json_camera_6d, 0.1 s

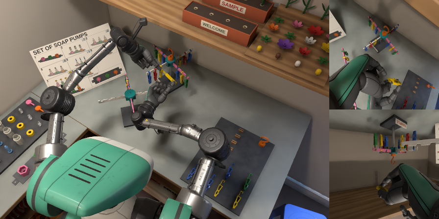R 32 -113 1162, 70 -71 -13, -12 -30 95, 1, tips 16 35 124, 17 57 126, 7 45 62, -10 43 56, -22 42 51. L -26 -177 1136, 71 65 27, 9 29 -95, 10, tips 15 -29 124, 15 -64 126, 7 -44 74, -10 -40 66, -21 -39 60. Base. Camera 1181, 0 -58 -82
{"right": {"position": [0.032, -0.113, 1.162], "rotation": [0.708, 0.644, 0.289, -0.118, -0.295, 0.948], "gripper": 0.001, "thumb": [0.016, 0.035, 0.124], "index": [0.017, 0.057, 0.126], "middle": [0.007, 0.045, 0.062], "ring": [-0.010, 0.043, 0.056], "little": [-0.022, 0.042, 0.051]}, "left": {"position": [-0.026, -0.177, 1.136], "rotation": [0.701, -0.697, -0.147, 0.094, 0.294, -0.951], "gripper": 0.010, "thumb": [0.015, -0.029, 0.124], "index": [0.015, -0.064, 0.126], "middle": [0.007, -0.044, 0.074], "ring": [-0.010, -0.040, 0.066], "little": [-0.021, -0.039, 0.060]}, "base": [0.000, 0.000, 0.000]}

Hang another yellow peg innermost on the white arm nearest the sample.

{"right": {"position": [0.032, -0.113, 1.162], "rotation": [0.708, 0.644, 0.289, -0.118, -0.295, 0.948], "gripper": 0.000, "thumb": [0.018, 0.046, 0.121], "index": [0.018, 0.046, 0.122], "middle": [0.007, 0.045, 0.062], "ring": [-0.010, 0.043, 0.056], "little": [-0.021, 0.042, 0.051]}, "left": {"position": [-0.019, -0.171, 1.140], "rotation": [0.702, -0.696, -0.148, 0.092, 0.295, -0.951], "gripper": 0.010, "thumb": [0.015, -0.030, 0.124], "index": [0.015, -0.063, 0.126], "middle": [0.007, -0.044, 0.073], "ring": [-0.010, -0.040, 0.066], "little": [-0.021, -0.039, 0.059]}, "base": [0.000, 0.000, 0.000]}
